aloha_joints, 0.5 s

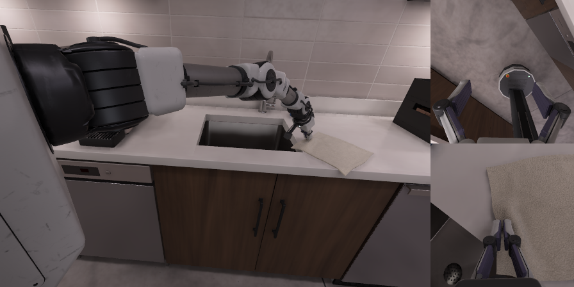R joints 75 83 27 9 -22 15, 102 -1050 36, -7 -63 -77, -99 14 -3, 4. L joints 133 0 58 0 -74 0, 680 247 329, 0 0 -100, 0 -100 0, 96. Torso joints 729. Camera -233 -177 448, 64 -58 -50, -66 -75 4
[2.315, 0.003, 1.016, -0.001, -1.296, -0.001, 1.00, 1.307, 1.445, 0.479, 0.155, -0.388, 0.257, 0.04, 0.729]

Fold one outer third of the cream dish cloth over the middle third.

[2.312, 0.003, 1.020, -0.002, -1.289, -0.001, 1.00, 0.748, 1.451, 0.456, 1.427, -0.551, -0.389, 0.06, 0.732]
